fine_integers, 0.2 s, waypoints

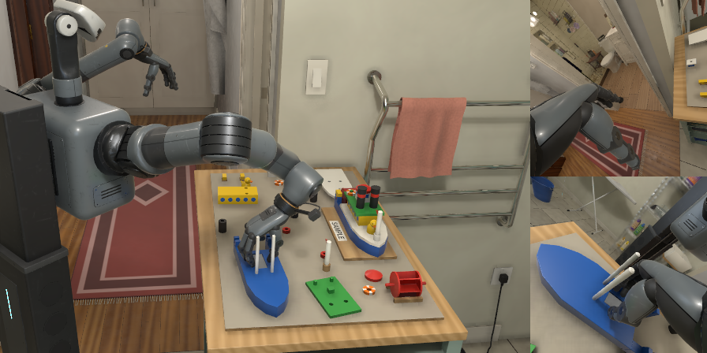R 268 -427 924, 1 1 -100, -82 57 0, 29, tips 16 25 123, 26 71 125, 6 70 125, -13 42 57. L 548 261 1147, 0 0 -100, -100 0 0, 96, tips 17 13 122, 29 -106 123, 6 -107 125, -18 -107 121. Base. Camera -669 -1177 1711, 71 57 -42, 64 -77 4
26752,-42658,92444,-14570,27680,88,2950,1641,2452,12345,2571,7090,12460,560,7012,12503,-1345,4183,5736,54769,26085,114676,22211,-22210,-4,9600,1694,1269,12195,2906,-10599,12349,560,-10690,12459,-1799,-10703,12099,0,0,0

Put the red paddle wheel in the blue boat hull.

26764,-42664,93731,-14571,27677,90,2942,1652,2440,12344,2536,7124,12461,560,7041,12503,-1353,4154,5719,54779,26091,114674,22214,-22213,2,9600,1694,1269,12195,2906,-10599,12349,560,-10690,12459,-1799,-10703,12099,-1,0,1
